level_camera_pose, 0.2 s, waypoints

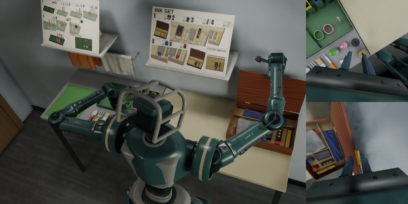R 457 1184 1143, 17 90 41, 36 -45 82, 23. L -354 1331 1114, 25 97 4, 37 -5 -93, 31. Base. Camera 1512, -11 75 65, 99 15 0
R614796536517590541536455582023 L411833529525597504537495407031 B500500500

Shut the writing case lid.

R612796532517589542536455582023
